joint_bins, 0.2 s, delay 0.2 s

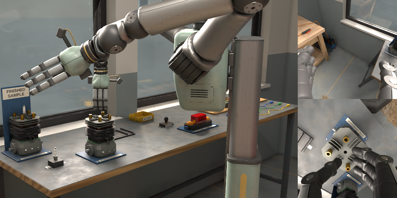R joints 121 40 -124 113 -69 16 57, 502 -230 238, 1 0 -100, -20 98 0, 21, tips 0 -20 145, 23 18 146, 0 19 147, -23 18 147. L joints 42 139 -42 141 -12 -1 -146, 470 421 469, 86 -7 -50, -8 -100 0, 126, tips 0 76 145, 23 -74 147, 0 -74 147, -23 -74 147. Torso joints 769. Base. Camera -1 1462 661, 16 -96 -22, -99 -17 1

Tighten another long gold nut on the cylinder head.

123 123 128 128 132 124 118 43 128 128 128 128 128 128 128 128 128 128 128 128 128 128 128 128 128 128 128 255 128 128 128 128 128 128 128 128 128 128 128 128 128 128 128 128
